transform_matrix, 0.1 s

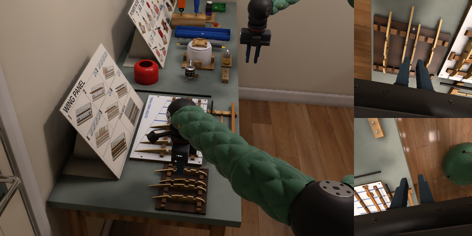R 658 -258 168, 0 1 -100, -98 -21 0, 21. L 764 308 66, 0 -1 -100, 20 -98 1, 14. Camera 535 1076 878, 24 -75 -61, -95 -32 2
right matrix: 0.205 -0.979 0.002 0.658 -0.979 -0.205 0.007 -0.258 -0.007 -0.003 -1.000 0.168; gripper: 0.021
left matrix: 0.979 0.204 0.004 0.764 0.204 -0.979 -0.006 0.308 0.003 0.006 -1.000 0.066; gripper: 0.014

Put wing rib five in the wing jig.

right matrix: 0.205 -0.979 0.002 0.658 -0.979 -0.205 0.007 -0.258 -0.006 -0.003 -1.000 0.168
left matrix: 0.979 0.205 0.000 0.757 0.205 -0.979 -0.001 0.328 0.000 0.001 -1.000 0.049
